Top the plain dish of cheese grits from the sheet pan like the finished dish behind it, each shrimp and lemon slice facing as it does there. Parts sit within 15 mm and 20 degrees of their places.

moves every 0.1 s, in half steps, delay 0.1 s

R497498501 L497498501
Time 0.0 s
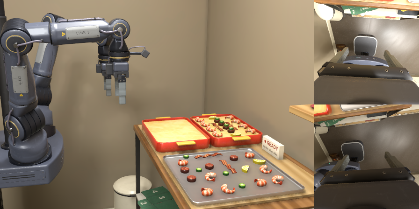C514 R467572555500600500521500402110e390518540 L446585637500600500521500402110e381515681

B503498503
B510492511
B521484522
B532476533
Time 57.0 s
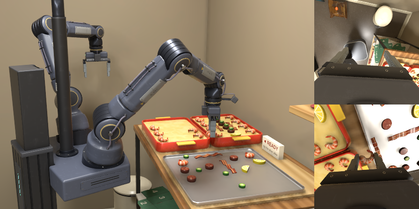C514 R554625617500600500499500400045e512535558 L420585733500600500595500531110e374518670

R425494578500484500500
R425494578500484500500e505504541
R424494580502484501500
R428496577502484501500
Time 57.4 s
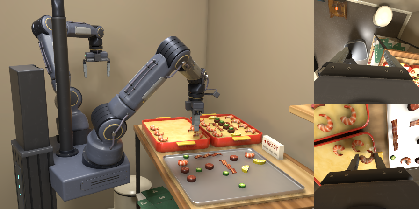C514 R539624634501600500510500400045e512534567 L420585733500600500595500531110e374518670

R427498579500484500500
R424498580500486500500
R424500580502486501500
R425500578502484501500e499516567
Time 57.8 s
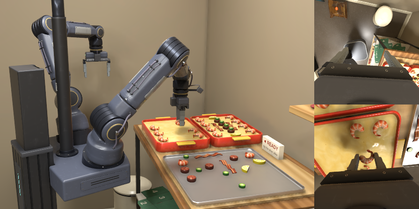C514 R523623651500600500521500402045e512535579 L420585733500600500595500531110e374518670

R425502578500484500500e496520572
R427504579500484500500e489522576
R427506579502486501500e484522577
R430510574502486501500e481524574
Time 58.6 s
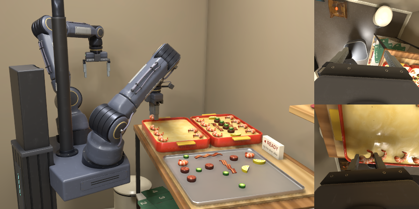C514 R494627682500600500541500409045e506544609 L420585734500600500595500531110e374518670

R492536507502498501500
R497532501
R499522497
R499510497
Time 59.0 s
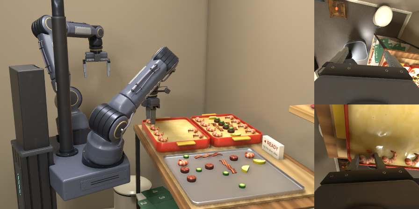C514 R492634685500600500543500409045e506547613 L420585733500600500595500531110e374518670

hold
hold
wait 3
R500496496
hold
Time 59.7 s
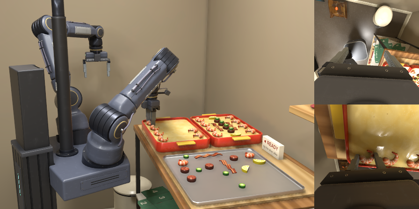C514 R492636685500600500543500409045e506548614 L420585733500600500595500531110e374518670

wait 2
R499500497500500500513
hold
R499498497
hold
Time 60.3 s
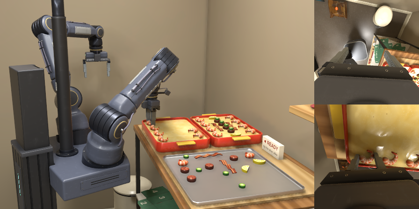C514 R492636685500600500543500409048e506548614 L420585733500600500595500531110e374518670

hold
hold
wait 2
R500474496
R502450488500502500500
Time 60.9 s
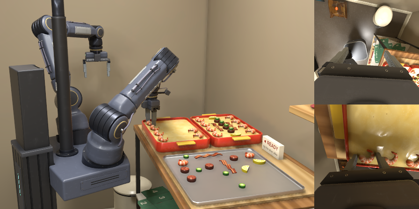C514 R492635685500600500543500409058e506548613 L420585733500600500595500531110e374518670

R509444466500510500500
R517458439500518500500e508464441
R528470413500526500500e513458419
R534478393500532500500e509454405
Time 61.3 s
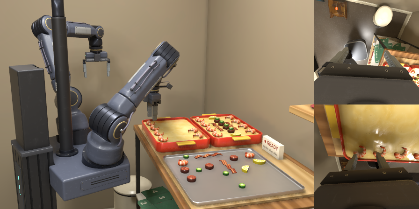C514 R494626677500600500534500406058e506541606 L420585733500600500595500531110e374518670

R533486386500536500500e502454402
R535492383500536500500e494458400
R534496384500534500500e488462403
R535500383498536499500e480466406
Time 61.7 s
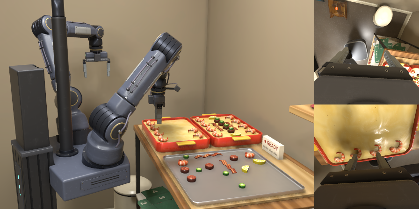C514 R501623653500600501510501400058e506532585 L420585733500600500595500531110e374518670

R533504386497534501500
R535508387499534502500
R535510387500534500500
R535512383500536500500
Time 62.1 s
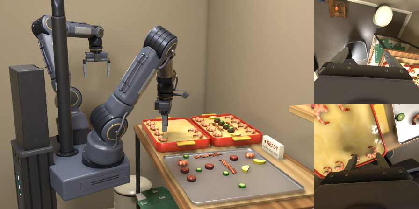C514 R509624630500600500485500401058e501525566 L420585733500600500595500531110e374518670

R534514384500536500500
R533516386498534499500
R534520384498534499500
R535524387500534500500
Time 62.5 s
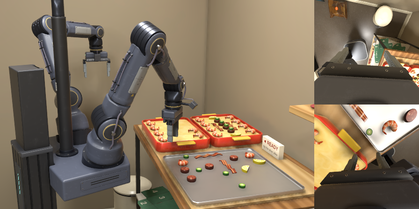C514 R516628606500600500460500408058e491521552 L420585733500600500595500531110e374518670

R531528399500532500500
R526530412498526499500
R518528435498520499500
R510524460498512499500
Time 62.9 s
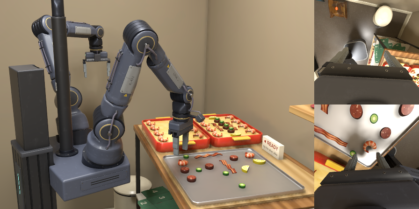C514 R522634586500600500442500419058e485520546 L420585733500600500595500531110e374518670

R503514481
R501506494500502500500
hold
hold
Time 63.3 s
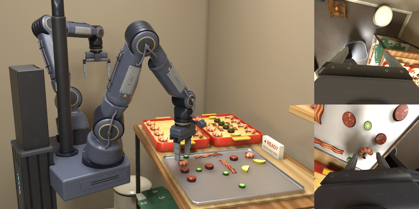C514 R523637583500600500438500421058e486520545 L420585733500600500595500531110e374518670

hold
R499498497
R498508499500498500500
R498526499500494500500
R497534501500494500500
R498528499500496500500
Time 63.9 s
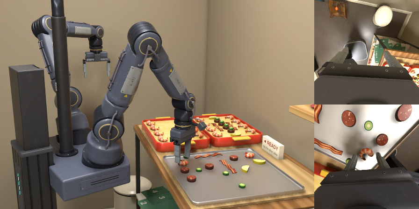C514 R523640583500600500440500420058e488521546 L420585733500600500595500531110e374518670

R496516498
hold
hold
hold
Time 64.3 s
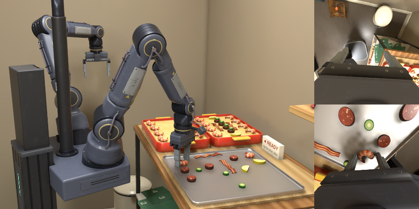C514 R523643583500600500441500419058e491522547 L420585733500600500595500531110e374518670

hold
hold
R500500500
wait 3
R498500499500500500485
hold
hold
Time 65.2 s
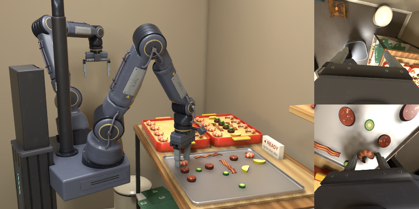C514 R523643583500600500441500419058e492522547 L420585733500600500595500531110e374518670

hold
hold
hold
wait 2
R499474502
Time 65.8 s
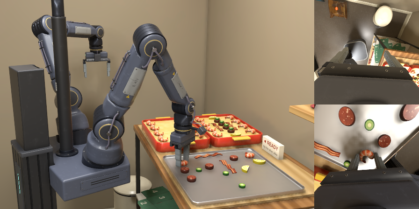C514 R523643583500600500441500419045e492522547 L420585733500600500595500531110e374518670

R500452509500496500500
R502446530500488500500
R507454556500480500500
R512462581500470500500e527510514
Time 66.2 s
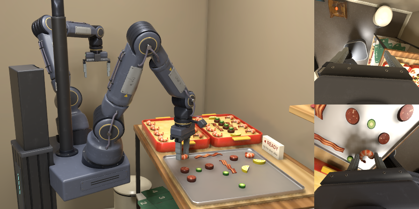C514 R523636585500600500444500417045e487520546 L420585733500600500595500531110e374518670

R514470598500462500500
R516474610500458500500
R514478611500460500500
R514482611503460499500
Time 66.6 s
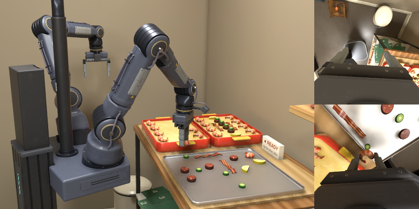C514 R526629605500600499467499406045e495523551 L420585733500600500595500531110e374518670

R515486609503460499500
R515488609500458500500
R514490607500460500500
R515492609501458498500
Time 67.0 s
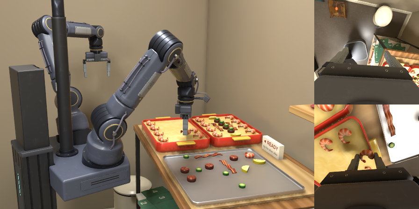C514 R530626628500600500495499400044e506529564 L420585733500600500595500531110e374518670

R515494609503460499500e543546577
R515498609500458500500e540554582
R516502608500460500500
R515506605501462498500
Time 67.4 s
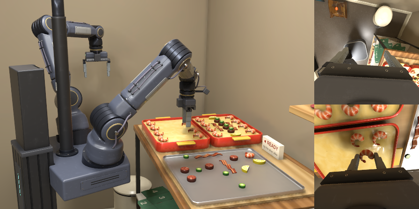C514 R533625652500600499525500403044e515539581 L420585733500600500595500531110e374518670

R512508597503464499500
R510516575503470499500
R510522555501478498500
R507530531501488498500
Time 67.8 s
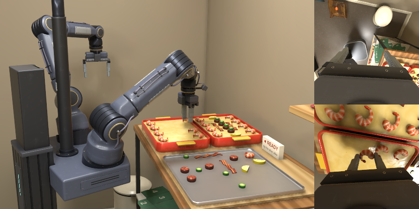C514 R535627672500600500549500413044e518549598 L420585733500600500595500531110e374518670

R501536514
R499532502
R499522497500500500500
hold
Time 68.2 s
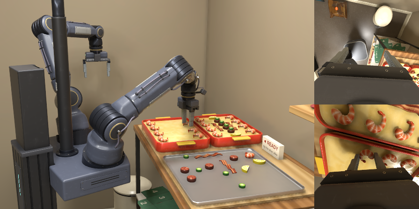C514 R536634676500600500554500416044e519554603 L420585733500600500595500531110e374518670

R501502498
hold
hold
R499500497500500500513
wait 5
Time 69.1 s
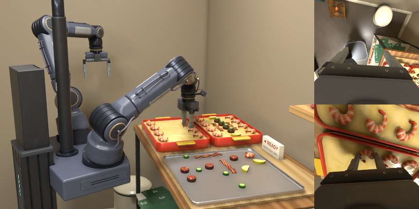C514 R536635676500600500554500416044e519555603 L420585733500600500595500531110e374518670

hold
hold
hold
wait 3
R502474496
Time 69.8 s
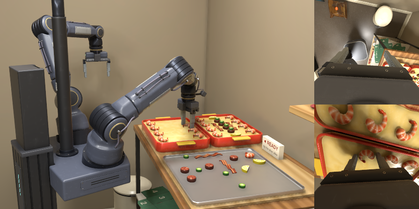C514 R536636676500600500554500416057e519555603 L420585733500600500595500531110e374518670

R505450491502504501500
R519444472503514499500e502478470
R534456448500524500500
R553468426500534500500
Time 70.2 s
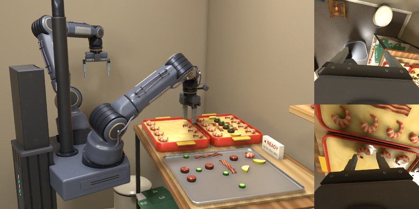C514 R539627673500600500548500412057e519552600 L420585733500600500595500531110e374518670

R564474412500542500500
R570484406500546500500
R571488404500548500500
R572494402500548500500
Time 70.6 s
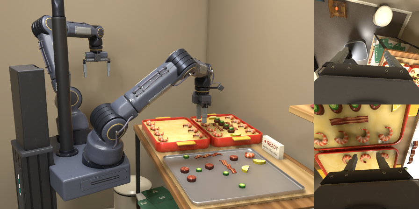C514 R552623655500600500520500402057e520546587 L420585733500600500595500531110e374518670

R571496404500548500500e508496446
R568502405500546500500e510502451
R571506404500546500500e510504455
R570510406500546500500e511508463
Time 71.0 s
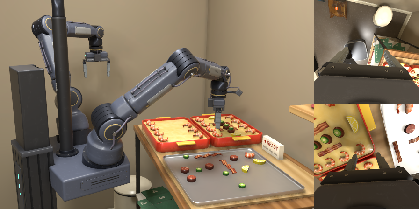C514 R567623635500600500486500401057e521545575 L420585733500600500595500531110e374518670

R568516405500546500500e513512466
R569522403498548499500e514518469
R568526405498546499500
R564536414500542500500
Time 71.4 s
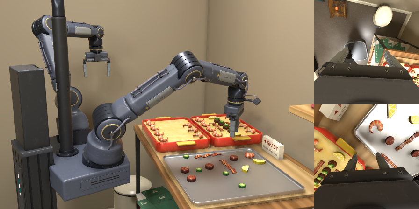C514 R582626616500600500454500411057e523547568 L420585733500600500595500531110e374518670

R555542425500538500500
R539542448500526500500
R524536467501516498500
R507520486501508498500
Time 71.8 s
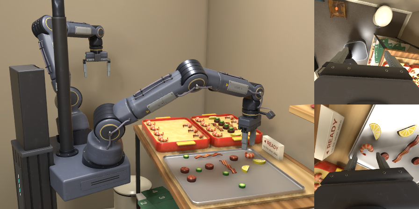C514 R592635603500600500435500424057e527553564 L420585733500600500595500531110e374518670

R501506494
hold
hold
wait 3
R497498501
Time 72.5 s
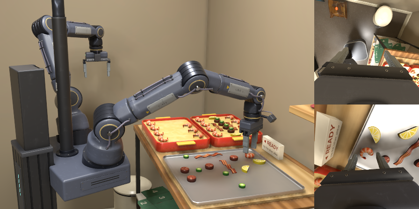C514 R593637601500600500433500426057e528554564 L420585733500600500595500531110e374518670

hold
hold
hold
R496516500
R496534500
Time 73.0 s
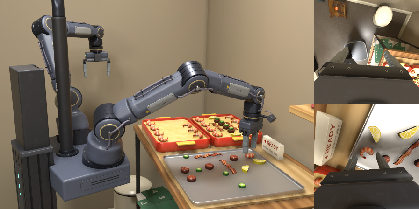C514 R593637602500600500433500426057e528554564 L420585733500600500595500531110e374518670

R496534500
R498520499
R496508498
hold
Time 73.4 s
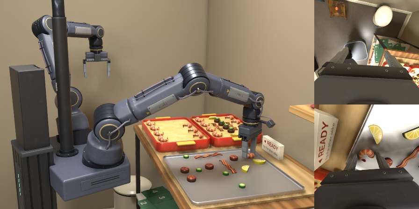C514 R592643602500600500433500426057e529556564 L420585733500600500595500531110e374518670

hold
hold
R500498500500500500486
hold
hold
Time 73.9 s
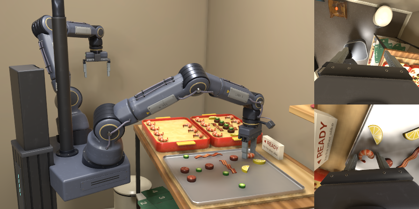C514 R592643602500600500433500426057e529556564 L420585733500600500595500531110e374518670

hold
hold
hold
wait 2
R497474501
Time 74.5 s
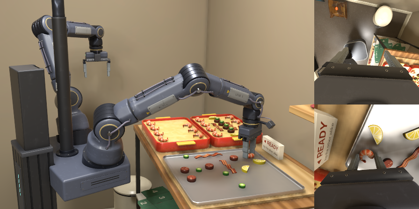C514 R592643602500600500433500426045e529556564 L420585733500600500595500531110e374518670

R493450505500496500500
R481440524500490500500
R468446544500482500500e486476509
R457452565500474500500
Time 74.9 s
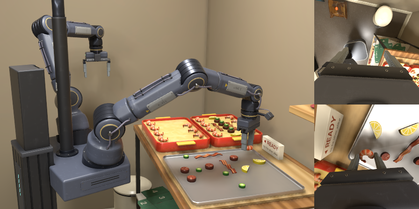C514 R590634605500600500436500423045e527553565 L420585733500600500595500531110e374518670

R446454580500468500500
R440462588500464500500
R441472586500464500500
R441478586500464500500
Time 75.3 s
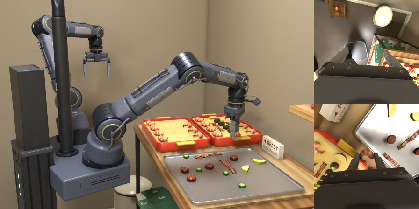C514 R579626622500600500456500410045e524547569 L420585733500600500595500531110e374518670

R439482590500464500500e495498540
R440486588500464500500e496504541
R442490585500464500500e496506546
R441494586500464500500e495508552
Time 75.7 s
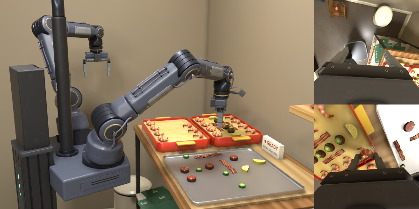C514 R567623640500600500481500402045e522546577 L420585733500600500595500531110e374518670

R440496588500464500500
R440500588502464501500
R441500586502464501500
R442502585500464500500
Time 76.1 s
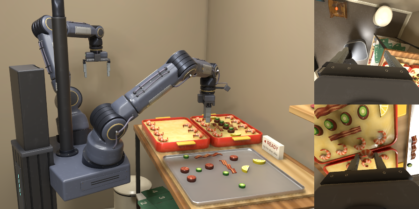C514 R555622659500600500507500400045e521548589 L420585733500600500595500531110e374518670

R442504585500466500500
R441508586500464500500
R441510586503464499500e483532570
R445512584503466499500e482538569
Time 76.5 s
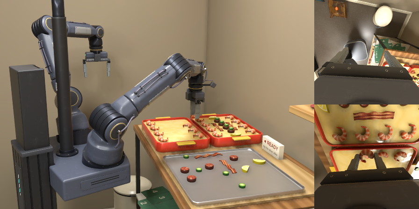C514 R543624677500600499533499405045e517552603 L420585733500600500595500531110e374518670

R449516575500470500500e478540568
R458522559500474500500
R468526544500480500500
R483532523503490499500
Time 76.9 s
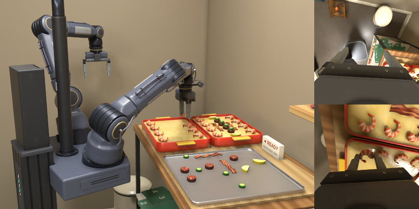C514 R533628692500600500551500414045e513560616 L420585734500600500595500531110e374517670

R492538511503496499500
R500532500
R499522497500500500500
R499508497
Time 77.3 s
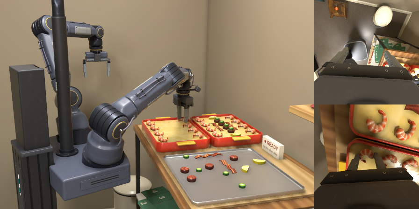C514 R532635695500600500554500416045e512563619 L420585733500600500595500531110e374518670

hold
R499498497
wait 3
R500498496
R501498494
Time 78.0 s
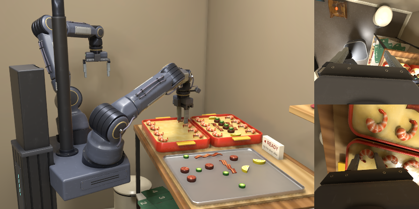C514 R532636695500600500554500416045e512564619 L420585733500600500595500531110e374518670

hold
hold
hold
R499498497500500500507
hold
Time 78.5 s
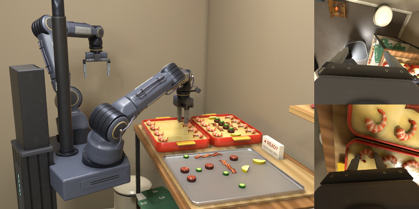C514 R532636694500600500554500416045e513564619 L420585733500600500595500531110e374518670

hold
hold
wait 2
R500474496
R504450488500498500500
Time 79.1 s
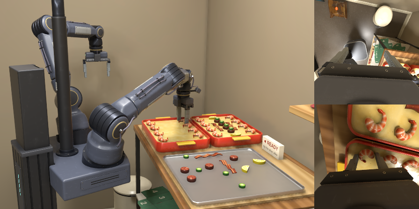C514 R532636694500600500554500416052e513564619 L420585733500600500595500531110e374518670

R512444468
R524458442500498500500
R539468414500496500500
R545478397500494500500e535462408
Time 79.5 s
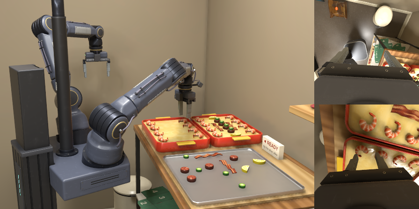C514 R535626688500600500555500416052e514557613 L420585734500600500595500531110e374518670

R548486387500494500500
R548492387500494500500
R549496386499494502500
R549500386499494502500
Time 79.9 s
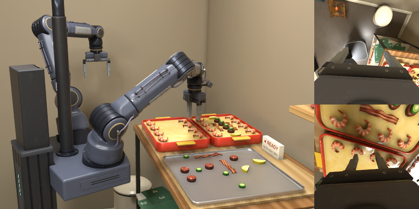C514 R544623667501600500558500419052e520549593 L420585733500600500595500531110e374518670

R549504386500494500500e510486413
R549508386500494500500e507490413
R548510387500494500500e503492422
R547512389500494500500e499492429
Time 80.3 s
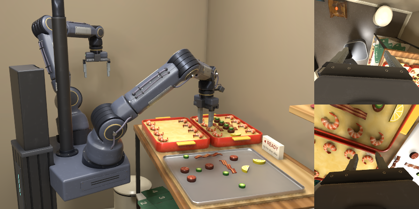C514 R555624643500600500562500422052e522545574 L420585733500600500595500531110e374518670

R548514387498494499500e498496431
R549516386498494499500
R547520389500494500500
R548524387500494500500
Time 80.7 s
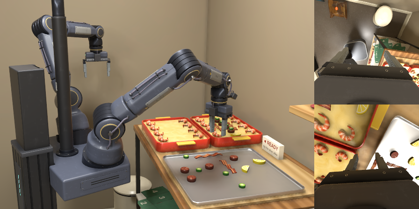C514 R565627621500600500565500424052e521544560 L420585733500600500595500531110e374518670

R543528401500494500500
R536530415
R525530441500498500500
R514524460500498500500
